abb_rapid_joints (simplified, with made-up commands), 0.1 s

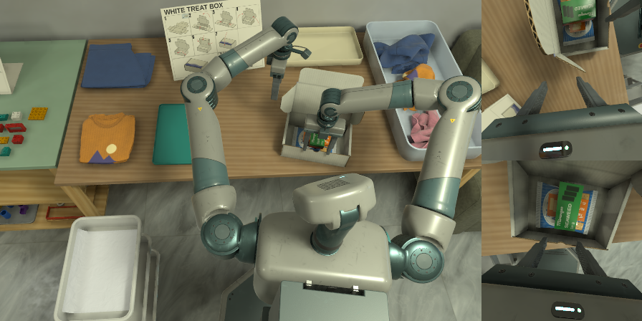R joints 117 17 -118 110 108 -64 88, 529 -38 852, 1 0 -100, -9 -100 0, 75. L joints 100 21 -87 71 97 -100 -46, 715 131 952, 0 0 -100, -99 11 0, 76. Torso joints 560. Base. Camera -260 169 1981, 53 5 -85, 11 -99 1
T_ROB_R: MoveAbsJ [116.6,17.2,-118.3,110.2,108.4,-64.2,87.6], v10, fine, tool0;
T_ROB_R: g_MoveTo 74.9;
T_ROB_L: MoveAbsJ [100.4,21.2,-86.7,70.5,96.6,-99.7,-46.0], v10, fine, tool0;
T_ROB_L: g_MoveTo 75.8;
Set_torso [560.4];
Set_base [0.0,0.0,0.0];

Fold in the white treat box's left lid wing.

T_ROB_R: MoveAbsJ [115.7,16.9,-118.9,109.9,107.9,-63.7,87.6], v60, fine, tool0;
T_ROB_R: g_MoveTo 75.6;
T_ROB_L: MoveAbsJ [101.1,18.9,-86.0,68.7,97.4,-100.6,-44.4], v100, fine, tool0;
Set_torso [559.2];
Set_base [0.0,0.2,0.0];
